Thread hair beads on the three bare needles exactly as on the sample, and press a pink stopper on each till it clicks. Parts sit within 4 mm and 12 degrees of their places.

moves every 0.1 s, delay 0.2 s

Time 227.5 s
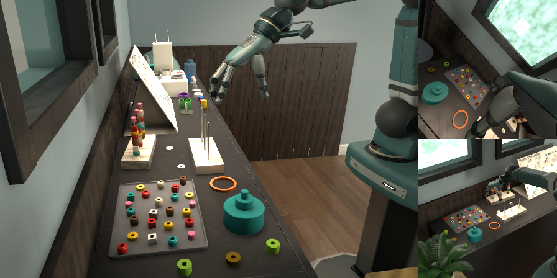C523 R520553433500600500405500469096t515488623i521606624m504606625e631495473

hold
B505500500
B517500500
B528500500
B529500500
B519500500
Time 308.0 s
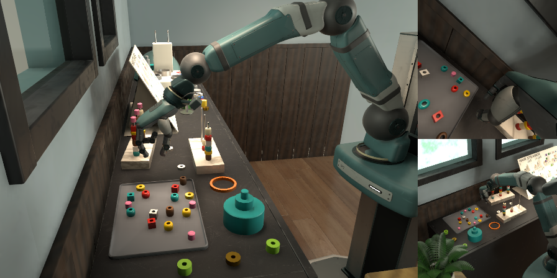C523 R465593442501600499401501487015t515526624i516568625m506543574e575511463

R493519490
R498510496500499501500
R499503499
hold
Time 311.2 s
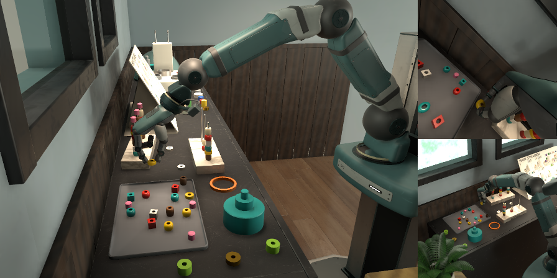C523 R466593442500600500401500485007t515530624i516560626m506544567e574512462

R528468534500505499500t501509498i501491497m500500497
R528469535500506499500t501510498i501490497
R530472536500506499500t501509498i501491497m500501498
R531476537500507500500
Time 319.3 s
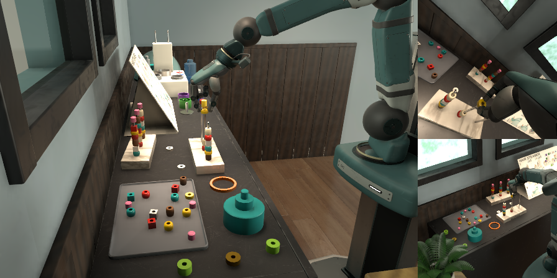C523 R498574479500600503400500505006t515533624i516562625m506545563e611496472

R500513501495508501500
R501514502492511501500
R501515502491513501500
R501520501494509501500
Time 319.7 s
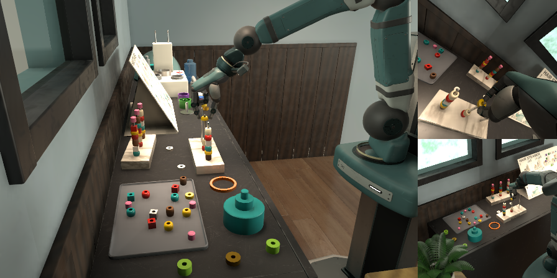C523 R498580479500600498401500513006t515533624i516562625m506545563e610496472

R500525501497504501500
R500526500
R500523500t502507498i501493498
R500514500t500502499i500498499
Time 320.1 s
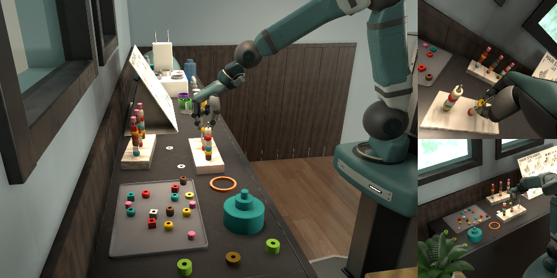C523 R498589479498599490403500524006t515533624i516562625m506545563e607497472

Rt500499500i500501500
Rt500497500i500503500
R500500500t500496500i500504500
hold
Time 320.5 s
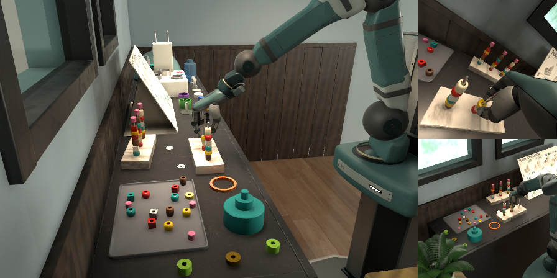C523 R498594479497599490403500524008t515531624i516563626m506545563e604497473

Rm500499504
Rt500499500m500500506
Rt500499500i499501500m500500506
Rm500500502
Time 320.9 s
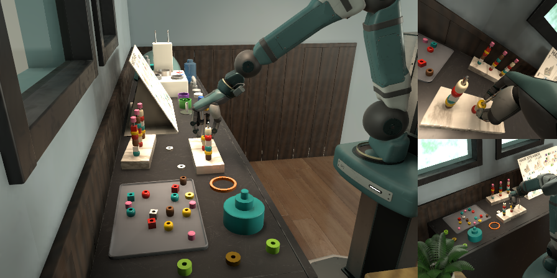C523 R498594479498599490403500524013t515528624i516567625m506544565e604497473

Rm500500502
Rm500500502
hold
R500498500m500500502
R500488500m500500502
R500476500m500500502
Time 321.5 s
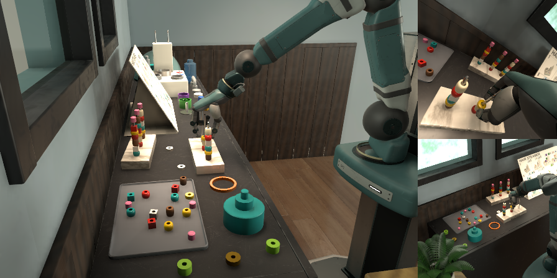C523 R498594479498599490403500524014t515527624i515568625m507544571e604497473

R500466500m500500502
R499461499i500499500
R497462492500498500500t501503499i501495499
R494468482500496500500t500502500i500497500
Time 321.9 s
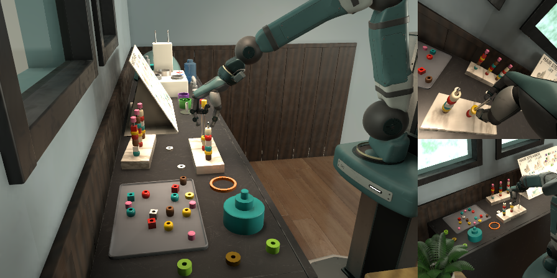C523 R498583479497599490403500524014t515527624i515568625m507544573e609496472

R489481469500493500500t500502500i500497499
R486493458500491500500t500506499i500494498m500500498
R484501452500490500500t500499500i500499500m500500501
R484506449500490500500t500502500i500497500m499500500
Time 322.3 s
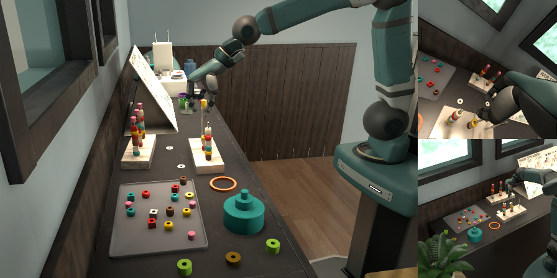C523 R495571469498599490401500516010t515529624i515564625m507544574e611496471

R484511450500490500500t500497501i500504501m500500502
R484514451500491500500i500503501m500500501
R485517451499491500500
R486520452499492501500
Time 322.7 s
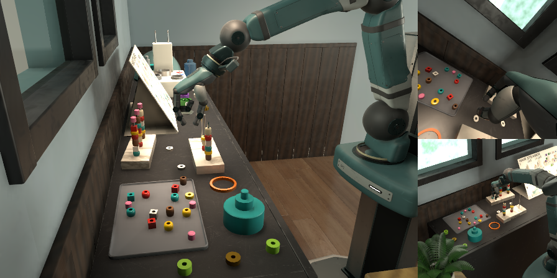C523 R488575449500600490400500501009t515530624i516563625m506544574e602498468

R486521453499492501500
R486521454500492500500
R485521454500493500500
R485521454499493501500
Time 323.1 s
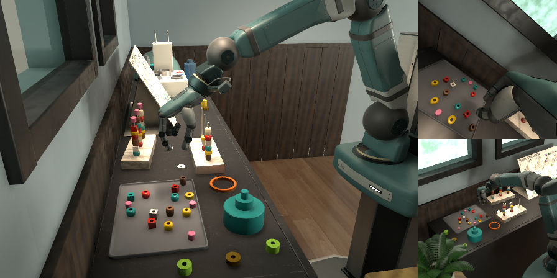C523 R481583429502599490401500488011t515529624i516565626m506544574e591502463

R486521454499493501500
R487521455499494500500
R487521458499495500500
R489521465500495501500
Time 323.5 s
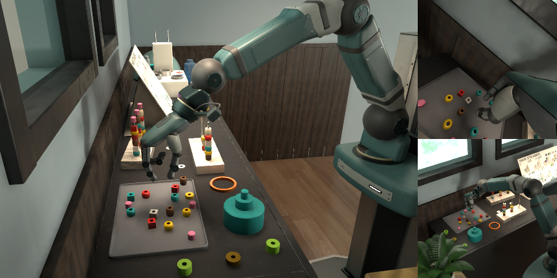C523 R475592409503599490403500478011t515529624i516565626m506544574e580509454

R493520477500497501500
R497519488
R499511495
R500504499500500500500
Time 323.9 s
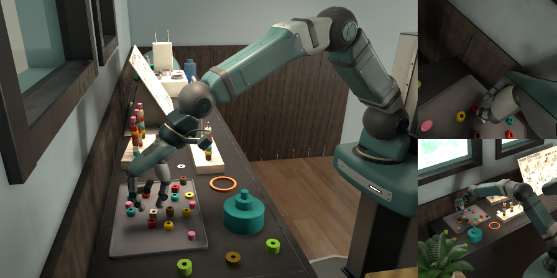C523 R471601396503599490404501472011t515529624i516565626m506544574e572518447

R501500500
hold
R500500500
R500504500
R500509501
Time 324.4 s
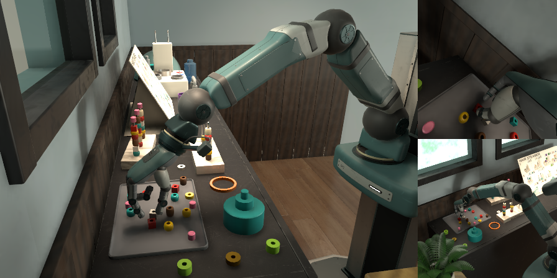C523 R471603395503599490404501472011t515529624i516565626m506544574e571519446

R500510501
R499509500
R500508500
R500507500
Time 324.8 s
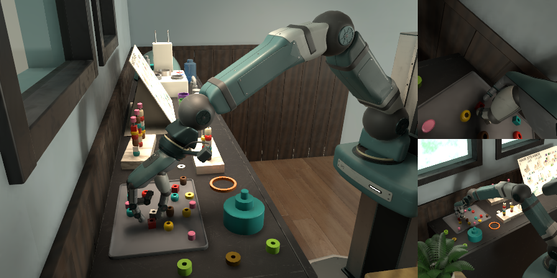C523 R471607396503599490404500472011t515529624i516565626m506544574e570520446

R500504500500500501500
hold
hold
Rt500505500i500495500
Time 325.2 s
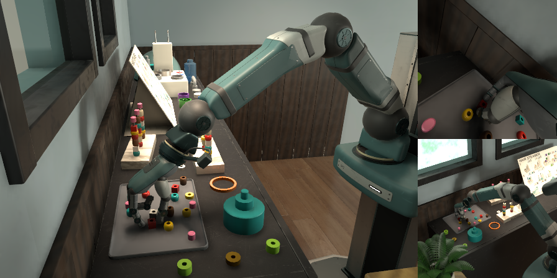C523 R471609395503599490404500472011t515529624i516565626m506544574e569521445

hold
Rt500505500i500494500
Rt500502500
Rt500503499i501495498m500500499
Rt500507498i501492497m500500497
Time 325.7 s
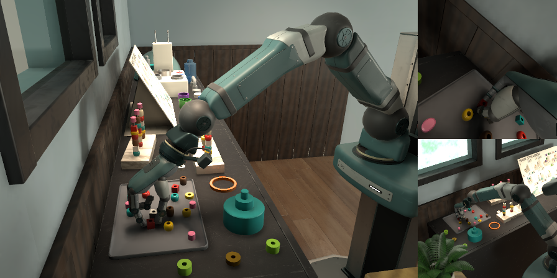C523 R471609395503599490404500472005t515532624i515561626m506544574e569521445

R500498500t501511496i502490496
R500489501m500500497
R501479504m500500497
R505474516500502500500t501510497i501490497m500500497
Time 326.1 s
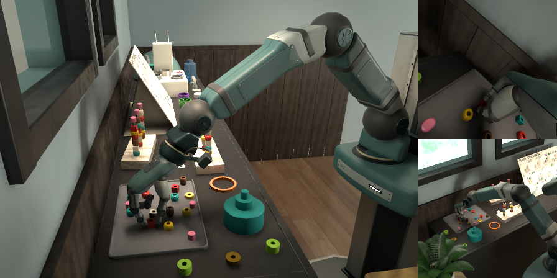C523 R471609395503599490404500472004t515533624i516559625m507544572e569521445

R510473529500504500500m500500497
R513474538500506500500
R514475543500506500500m500500497
R514476545500507499500
